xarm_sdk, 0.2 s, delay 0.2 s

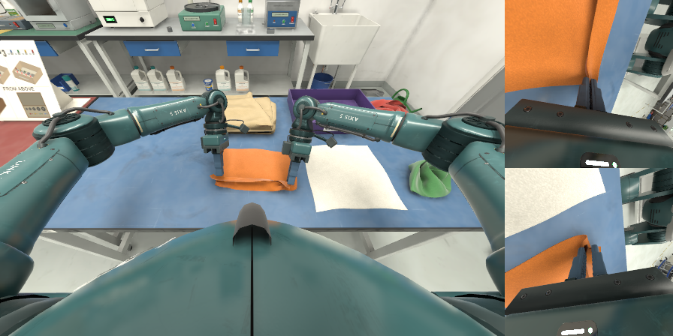R 402 -120 36, -54 14 -83, -83 9 55, 12. L 431 104 37, -55 -2 -83, -83 10 55, 2. Base. Head 0 52. Camera 105 0 467, 62 0 -78, 0 -100 0
right.set_servo_cartesian([402.2, -120.2, 35.8, 146.2, 3.7, -99.0])
right.set_gripper_position(93)
left.set_servo_cartesian([431.1, 104.0, 37.4, 146.6, -4.2, -94.0])
left.set_gripper_position(15)
base.move(0.0, 0.0, 0.0)
head.move(-0.1, 51.5)

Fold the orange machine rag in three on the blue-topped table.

right.set_servo_cartesian([410.7, -121.0, 32.4, 153.0, 4.1, -98.6])
right.set_gripper_position(179)
left.set_servo_cartesian([439.6, 102.8, 33.8, 152.9, -4.4, -94.4])
left.set_gripper_position(162)
head.move(-0.2, 51.5)
